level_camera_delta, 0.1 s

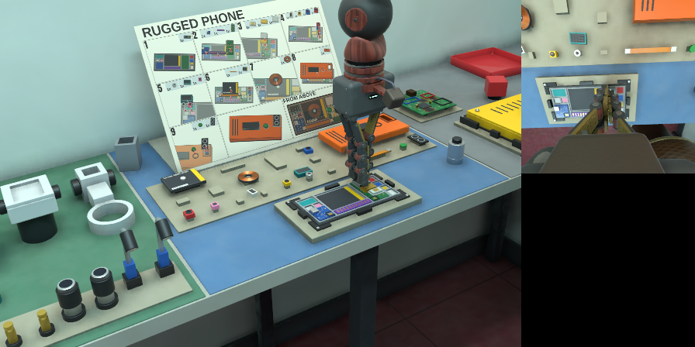R 146 506 898, 0 100 0, 88 0 47, 0. Camera 545, -3 48 87, 100 6 0

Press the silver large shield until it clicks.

R501506500500500500500
